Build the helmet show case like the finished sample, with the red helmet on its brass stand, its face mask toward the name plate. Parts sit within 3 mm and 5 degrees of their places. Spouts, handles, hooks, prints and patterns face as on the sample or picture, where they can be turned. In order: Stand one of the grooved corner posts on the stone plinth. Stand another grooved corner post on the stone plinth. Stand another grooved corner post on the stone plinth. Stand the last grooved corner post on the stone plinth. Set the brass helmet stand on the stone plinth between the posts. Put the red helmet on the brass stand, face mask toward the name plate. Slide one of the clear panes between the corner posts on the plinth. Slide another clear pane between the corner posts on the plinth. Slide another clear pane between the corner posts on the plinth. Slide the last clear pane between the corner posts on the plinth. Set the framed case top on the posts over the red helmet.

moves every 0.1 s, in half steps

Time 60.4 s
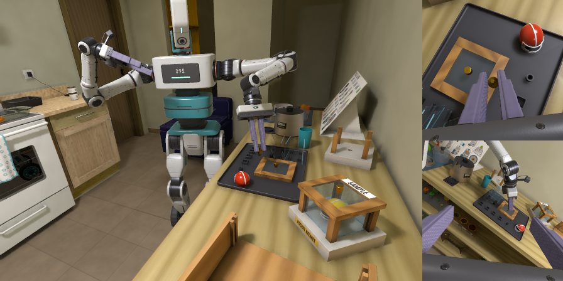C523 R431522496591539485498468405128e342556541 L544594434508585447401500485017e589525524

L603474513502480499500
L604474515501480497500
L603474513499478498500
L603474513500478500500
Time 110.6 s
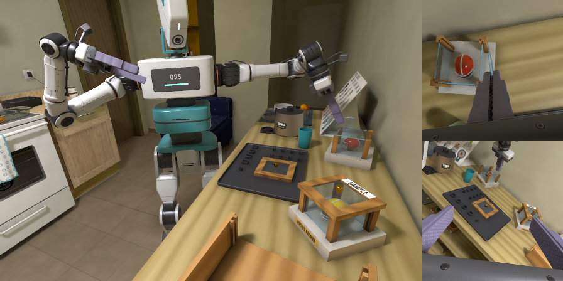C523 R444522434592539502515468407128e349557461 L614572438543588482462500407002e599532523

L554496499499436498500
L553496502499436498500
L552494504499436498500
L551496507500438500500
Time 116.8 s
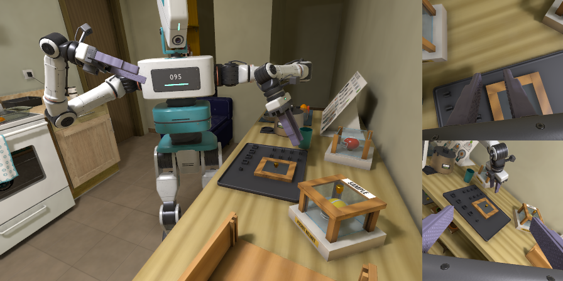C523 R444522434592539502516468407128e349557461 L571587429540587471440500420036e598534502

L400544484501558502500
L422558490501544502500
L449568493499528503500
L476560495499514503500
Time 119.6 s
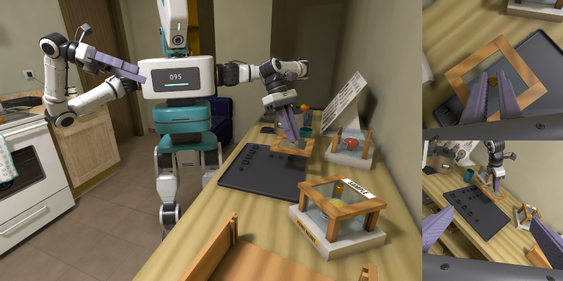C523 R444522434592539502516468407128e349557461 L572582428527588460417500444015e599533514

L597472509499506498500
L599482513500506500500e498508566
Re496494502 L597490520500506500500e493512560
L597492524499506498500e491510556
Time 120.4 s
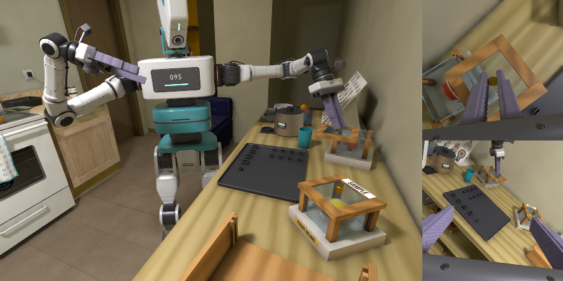C523 R444522434592539502516468407128e348556461 L615577438523587457412500453015e595536539

L587500541500506500500e490506528
L580502540500504500500e492504523
L562506533499504498500e494504516
L540508522501502497500
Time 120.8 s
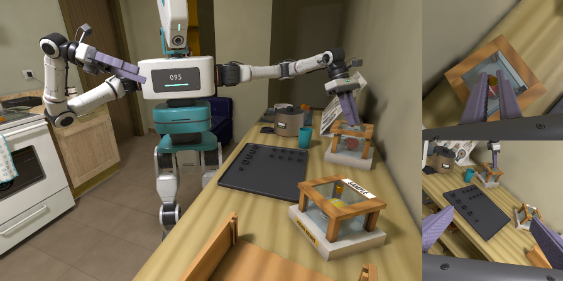C523 R444522434592540502516468407128e348556461 L632578446521587456410499456015e594537545

L519504509
hold
L500500500
hold
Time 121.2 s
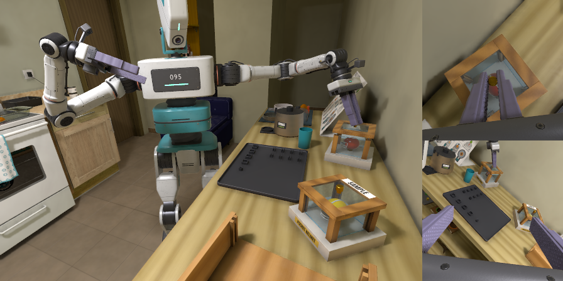C523 R444522434592539502516468407128e348556461 L634578447522587457410500456015e594537545

L500502500
L497510499
L497520499
L499522498
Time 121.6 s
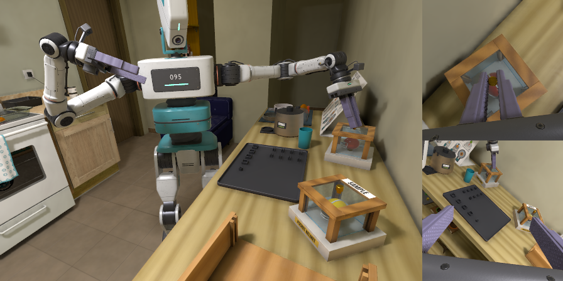C523 R444522434592539502516468407128e348556461 L634581447522587457410500456015e593537545

L500518500
L500508500
hold
hold
L500502500500500500513
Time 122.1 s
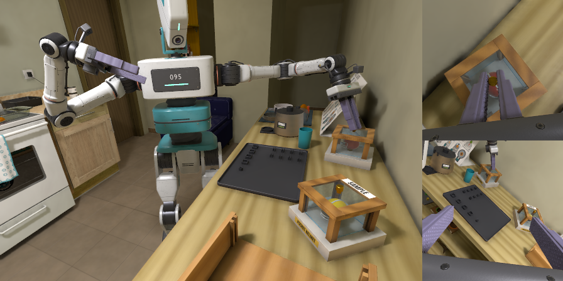C523 R444522434592539502516468407128e348556461 L634583447522587456410500456015e593537546

hold
hold
hold
hold
hold
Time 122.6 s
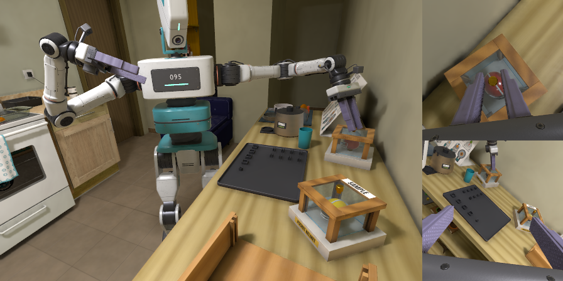C523 R444522434592539502516468407128e348556461 L634583447522587456410500456028e593537546

L500476500500500500540
L496450502500500500540
L482440510500500500522
L467444518e495506513
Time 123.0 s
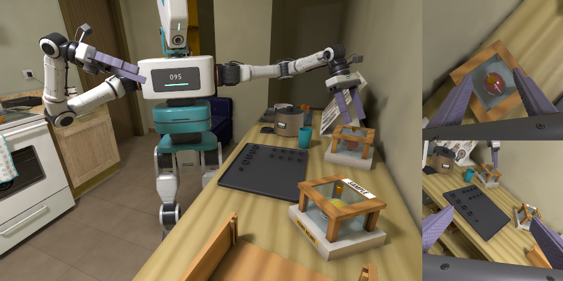C523 R444522434592539502516468407128e348556461 L631573449522587456410500456068e593536545

L449454533e490512522
L436466538
L444478532
L460488523
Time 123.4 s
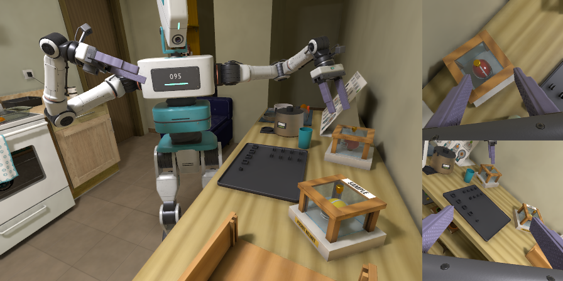C523 R444522435592539502516467407128e348556462 L619566456522587456410501456070e590538552

L479496511
hold
L500500500
hold
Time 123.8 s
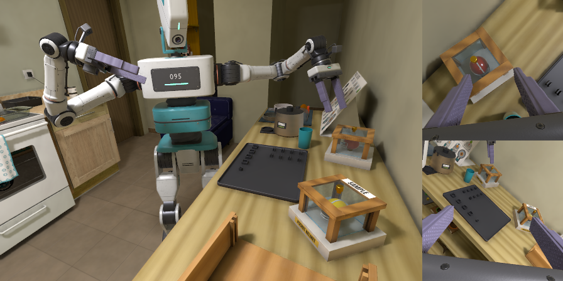C523 R444522434592539502516468407128e348556462 L618566457522587456410500456070e590538553

hold
hold
hold
hold
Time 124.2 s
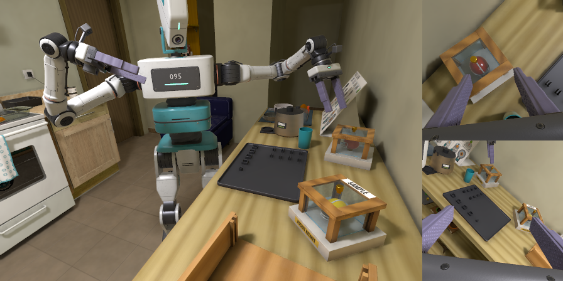C523 R444522434592539502516468407128e348556462 L618566457522587456410500456070e590538553

hold
hold
hold
hold
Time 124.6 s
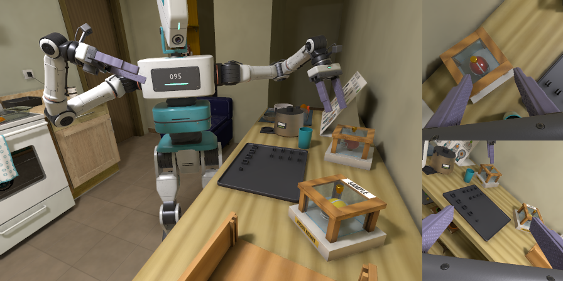C523 R444522434592539502516468407128e348556462 L618566457522587456410500456070e590538553

done
